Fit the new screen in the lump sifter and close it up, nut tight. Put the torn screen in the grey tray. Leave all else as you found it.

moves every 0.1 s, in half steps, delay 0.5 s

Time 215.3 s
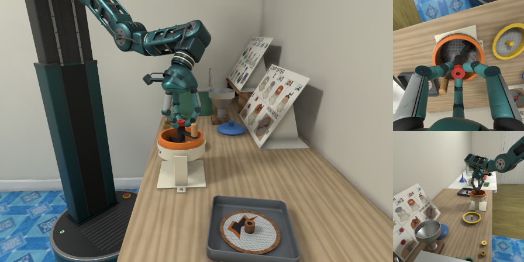C521 R485560419500600500573500569021t500481652i516509651m484509651e443501469

R501500501500406500500t500495500i504502500m496502500
R500500500500396500500t500495500i505503501m495503501
R499500499500396500500t500496500i505503501
R497500500500396500500
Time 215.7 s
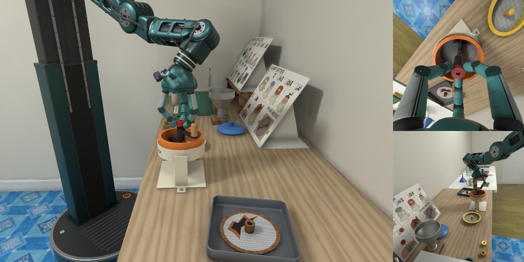C521 R485560419500600500594500535025t500479652i518510651m482510651e449490464

R497500500500396500500t500502501i499499501m501499501
R497500500500396500500t500504500i497498500m504498500
R499500501500400500500t500505500i496498500
R499500499499418499500t500505500i496498500m505497500
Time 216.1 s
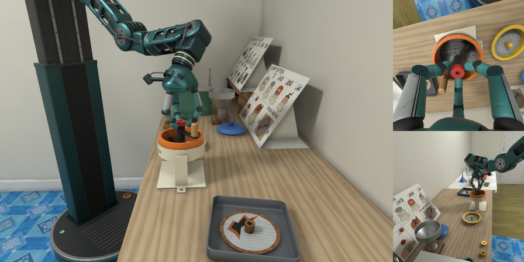C521 R485560420500600501556500583033t500474652i521512651m479512651e441504471

R499500499500440497500t500505500i496498500m504498500
R499502499501466499500t500502499i497498499m503498499
R500502500t500509496i489494495m511494495
Rt500516492i480489489m520488488
